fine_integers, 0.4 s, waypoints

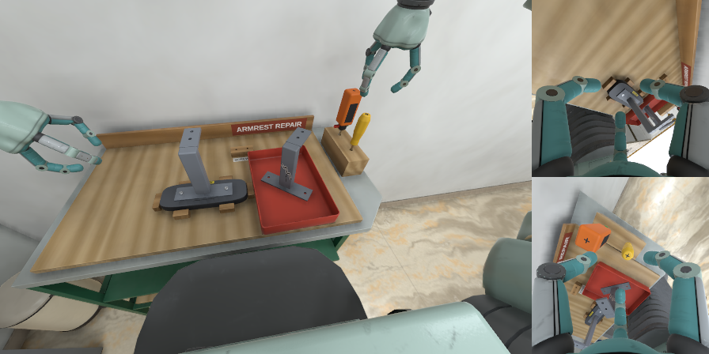R 543 -354 1125, 12 -4 -99, -99 -4 -12, 75, tips 0 -46 147, 40 22 147, -39 22 146. L 479 343 1027, 20 -43 -88, 96 -10 27, 62, tips 0 39 141, 33 -20 141, -34 -20 141. Base. Head -8 48. Camera 103 -11 1316, 66 -10 -75, -15 -99 0
54251,-35434,112520,-22228,21384,-1761,7505,0,-4573,14695,3988,2239,14653,-3917,2240,14643,47931,34295,102731,20287,17222,-1725,6218,0,3887,14063,3345,-1956,14085,-3436,-1982,14089,0,0,0,-1461,8374

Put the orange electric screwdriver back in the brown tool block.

42720,-35658,114168,-21806,20956,-3684,7535,0,-4572,14700,3958,2233,14653,-4020,2304,14622,47956,34304,102710,20286,17226,-1727,6220,0,3813,14079,3347,-1922,14037,-3406,-1973,14083,10,4,0,-1462,8372
